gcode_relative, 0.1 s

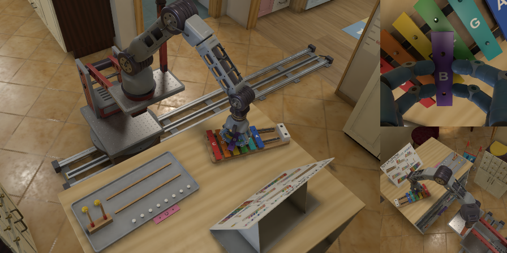R 865 163 70, 1 0 -100, 85 52 1, 20, tips 18 -18 130, 18 18 130, -18 18 130, -18 -18 131. Base. Camera 1509 -539 1204, -54 39 -75, 56 83 2

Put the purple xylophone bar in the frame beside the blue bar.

G91 G1 X4.3 Y20.9 Z0.6 A-0.3 B0.2 C6.1 S5.2
